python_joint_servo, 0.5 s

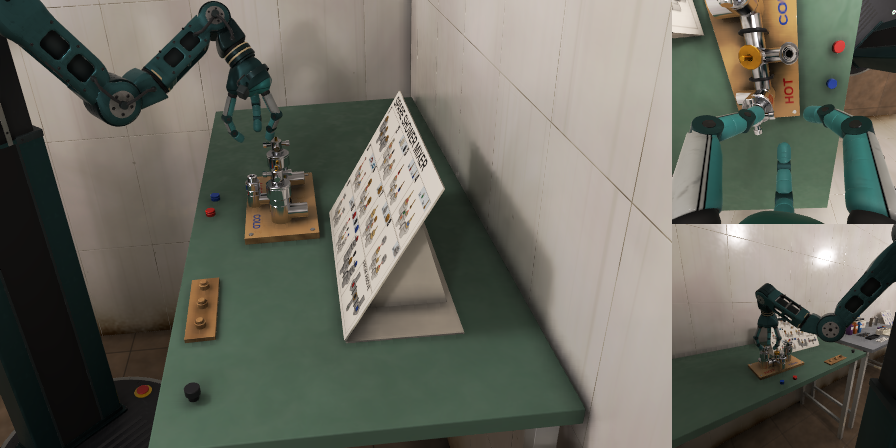R joints -80 27 93 -39 -101 -123, 231 436 1003, 1 1 -100, -99 -15 -1, 54, tips 0 -35 153, 30 18 153, -30 17 153. Torso joints 785. Base. Camera 1234 -488 1544, -56 66 -50, 78 63 -5
arm.servo_j([-1.388, 0.470, 1.630, -0.676, -1.765, -2.151])
arm.gripper.move(0.054)
arm.move_thumb(0.000, -0.035, 0.153)
arm.move_index(0.030, 0.018, 0.153)
arm.move_middle(-0.030, 0.017, 0.153)
torso.move(0.785)
base.move(0.000, 0.000, 0.000)

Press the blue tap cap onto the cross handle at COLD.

arm.servo_j([-1.462, 0.131, 1.862, -0.526, -1.513, -2.349])
arm.move_middle(-0.031, 0.017, 0.153)
